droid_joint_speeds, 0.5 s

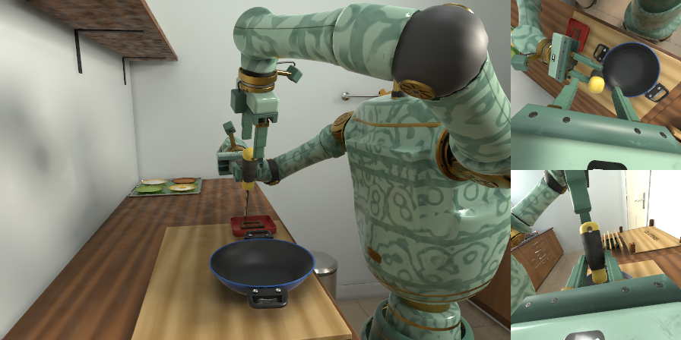R joints 63 39 -47 113 -74 49 -60, 477 -3 238, 0 100 -7, 100 0 -2, 31. L joints 132 31 -92 98 -79 90 -131, 476 34 309, -2 -44 -90, -13 89 -43, 62. Torso joints 223. Base. Camera 621 698 384, -22 -96 -19, -97 22 -1

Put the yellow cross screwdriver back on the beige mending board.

[0.66, -0.14, -0.54, -0.62, -0.47, 0.56, 0.04, 1.00, 0.05, 0.02, 0.02, -0.05, 0.02, 0.09, -0.09, 0.43, 0.000, 0.000, 0.000, 0.000]
